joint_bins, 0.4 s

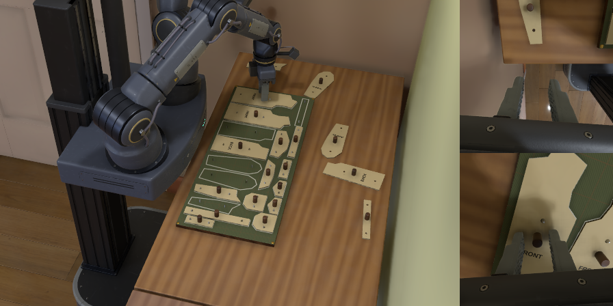R joints -62 78 0 67 -12 53 47, 300 287 33, 1 0 -100, 40 -92 0, 30. L joints -9 -10 -63 126 -29 45 -42, 181 459 146, 0 0 -100, -9 -100 0, 30. Torso joints 528. Base. Camera 612 -1298 1294, -19 71 -68, 97 26 0

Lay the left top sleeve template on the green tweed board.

128 124 128 129 128 131 128 69 128 128 128 128 128 128 128 69 128 128 128 128
